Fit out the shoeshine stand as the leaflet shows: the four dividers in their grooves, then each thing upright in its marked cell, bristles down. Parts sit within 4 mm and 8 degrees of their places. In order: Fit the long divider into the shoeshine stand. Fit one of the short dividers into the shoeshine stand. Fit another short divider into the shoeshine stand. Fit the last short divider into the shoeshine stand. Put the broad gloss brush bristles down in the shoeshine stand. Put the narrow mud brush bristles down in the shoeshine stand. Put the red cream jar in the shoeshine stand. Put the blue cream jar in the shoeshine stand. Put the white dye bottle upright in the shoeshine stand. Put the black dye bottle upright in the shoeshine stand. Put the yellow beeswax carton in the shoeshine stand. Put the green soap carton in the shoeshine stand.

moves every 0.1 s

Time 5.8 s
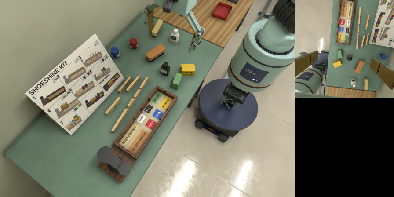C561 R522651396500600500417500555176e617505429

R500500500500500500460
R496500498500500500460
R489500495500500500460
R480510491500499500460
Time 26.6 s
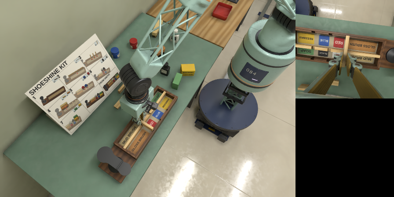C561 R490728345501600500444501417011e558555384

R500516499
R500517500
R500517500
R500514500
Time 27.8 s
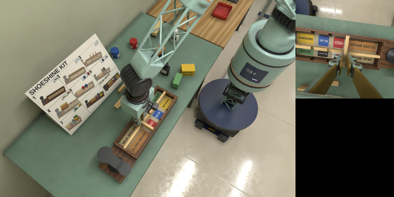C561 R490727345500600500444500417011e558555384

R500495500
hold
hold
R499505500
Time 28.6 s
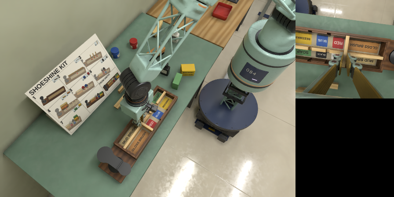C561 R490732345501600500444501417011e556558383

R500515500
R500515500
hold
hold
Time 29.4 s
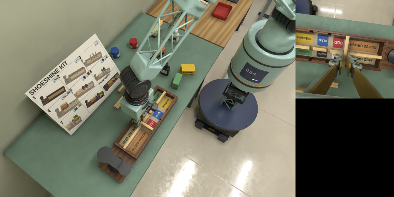C561 R490729345500600500444500417011e557557383

R500485500
hold
hold
hold
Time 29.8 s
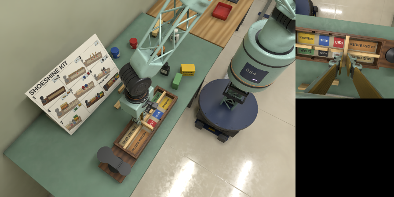C561 R490726345500600500444501417011e558555384

hold
R501505500
R501511500
R500516500
R500517500
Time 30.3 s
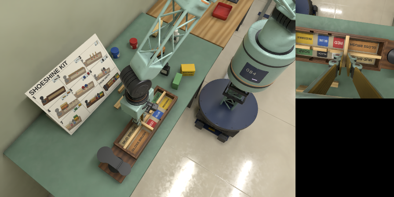C561 R490730345501600500445501417011e557557383

R500518500500500500500
R500515500
R500515501
hold
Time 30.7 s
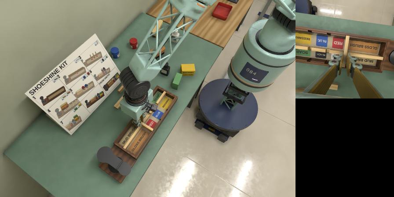C561 R490732345501600499445500417011e555559383

hold
R501506500
R501496500
R501486500
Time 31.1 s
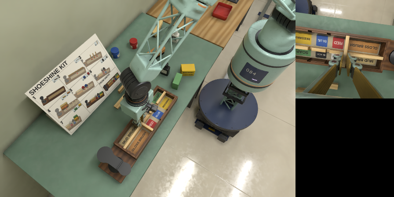C561 R490732345501600500445500417011e556558383

R500479500
R500486500
R499495500
hold
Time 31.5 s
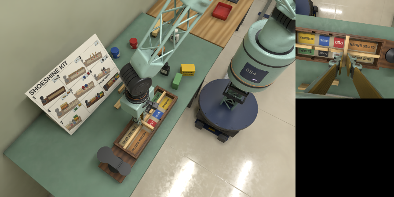C561 R490726345500600500445501417011e558555384

R500500500
R500501500
R500505500
R500510500
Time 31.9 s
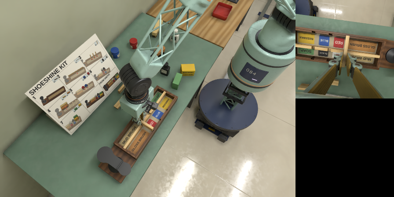C561 R490727345501600501445501417011e558555384

R499515500
R499517500
R500517500
R500514500500500500500
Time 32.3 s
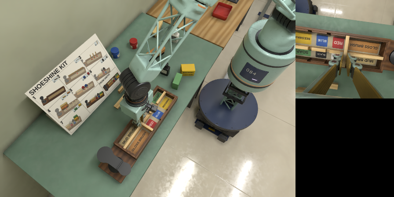C561 R490732345501600500445500417011e555559383

R500515500
hold
hold
R500505500
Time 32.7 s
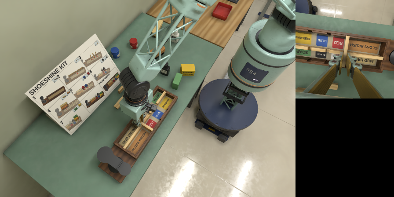C561 R490732345501600500445500417011e555559383

R500496500
R500486500
R500479500
R500485500
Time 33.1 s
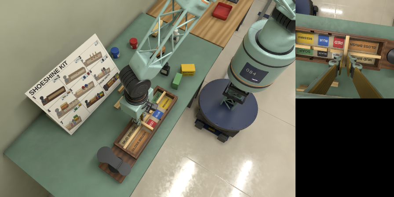C561 R490727345501600501445501417011e558556384

hold
hold
R496500493
R492499487
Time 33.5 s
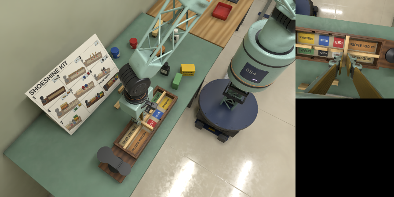C561 R489726344501600500445501417011e558556384

R494502490
R498505497
R500505500
hold
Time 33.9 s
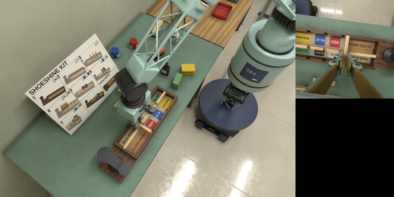C561 R487728341501600501445501417011e557558382

hold
hold
R500500500500501499515
hold
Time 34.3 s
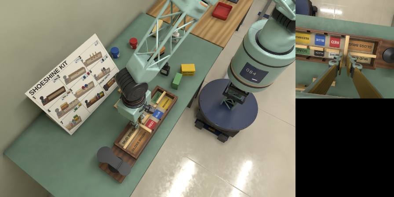C561 R487728341501600501444501417011e557558382

R500500500500500500500
hold
hold
hold
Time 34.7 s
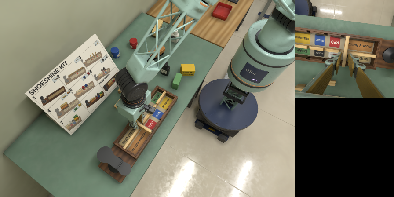C561 R487728341501600501444501417026e557558382

R505502497
R515505490
R520506486499499501500
R517504487
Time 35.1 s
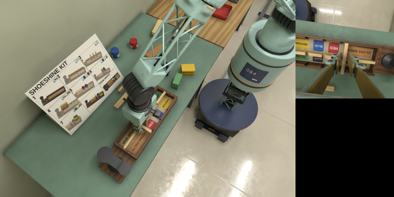C561 R494729337500600500445500417026e559557379

R511502493
hold
hold
hold
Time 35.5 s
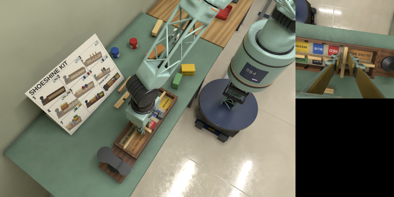C561 R495730336500600500445500417026e560556378

hold
R501500500500500500474
hold
R500500500
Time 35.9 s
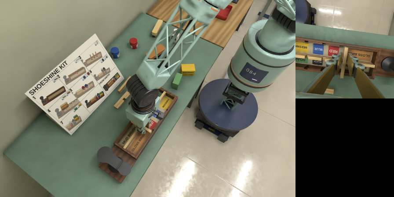C561 R496730336500600500445500417016e560556378

hold
hold
hold
R501497501
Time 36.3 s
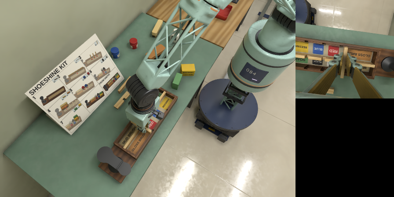C561 R495730336500600500445500417010e560556378

R503491504
R505491507
R506499509
R505506507
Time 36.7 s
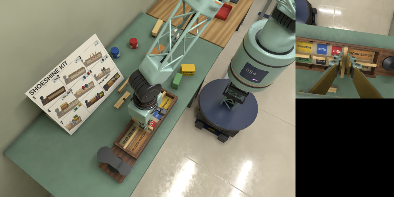C561 R498728339500600499445499417010e562553380

hold
R501500501
hold
hold
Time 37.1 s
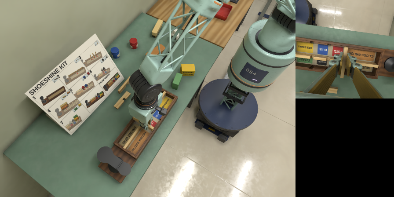C561 R498728339500600500445500417010e562553380

R500505500
R500510500
R499514500
R500516500
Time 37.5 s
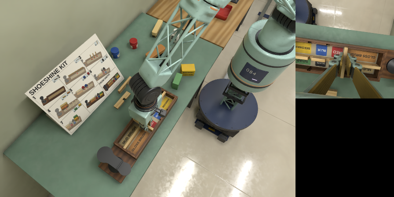C561 R498732339501600500445500417010e560556379

R500516500
R500515500
R500508500
hold
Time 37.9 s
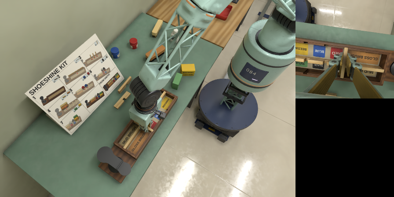C561 R498737339501600500445500417010e558559378

hold
R500502501501500500515
R500502501501500500513
hold
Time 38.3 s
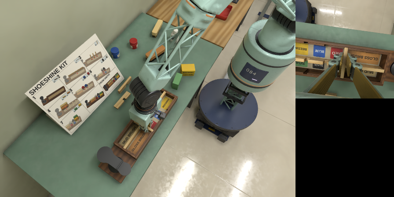C561 R498738339501600500445501417017e558559378

R500502500
hold
hold
R500493500
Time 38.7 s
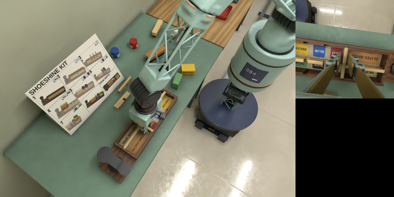C561 R498738339501600500445501417024e558560377

R500481500
R497471507500506500500
R490467519500515500500
R484471530500522499500
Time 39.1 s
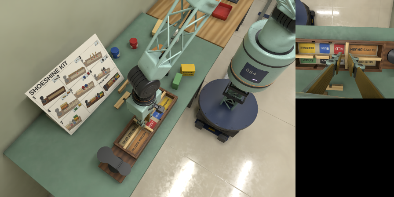C561 R496727343500600500436500423024e561552382

R481478537500528499500
R478486540500530499500
R477490543501531500500
R477494544501531500500
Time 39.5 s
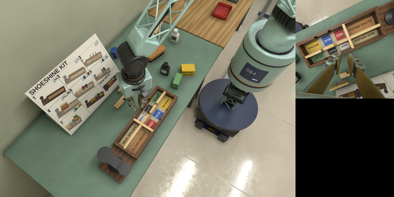C561 R486719362500600499407500463024e559548395

R478497543501530500500
R477499544501530500500
R477501543501530500500
R477504543501531501500
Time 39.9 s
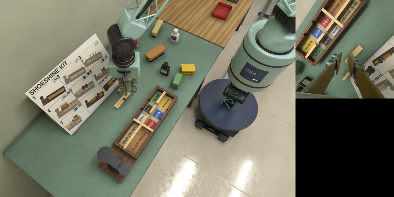C561 R476719381501600498400501509024e553549407

R477507543502531501500
R479511540502529501500
R481516536501526501500
R486518528501519501500
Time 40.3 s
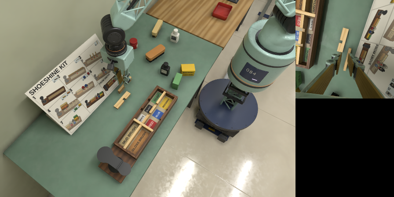C561 R467724398501600499413501549024e546554417

R492519517501510501500
R496514506501504501500
R499506502
hold
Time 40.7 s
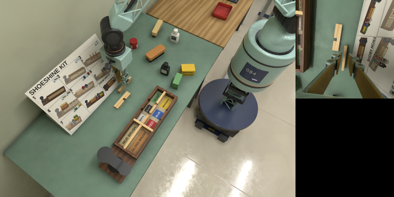C561 R465729401501600499416501555024e542557419

hold
hold
R500510499501500500500
R500520499
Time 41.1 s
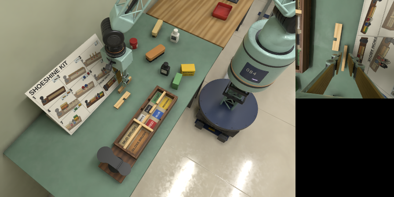C561 R465730401500600500416500555024e542558418

R500526500501499500500
R501523501
R500517500500500501500
R499512499
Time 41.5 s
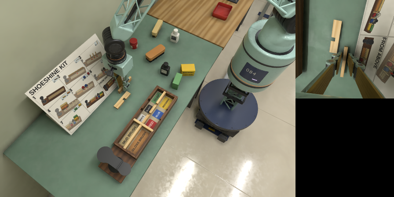C561 R465741401500600501416500554024e537564417

R501504500
hold
R500500500
hold
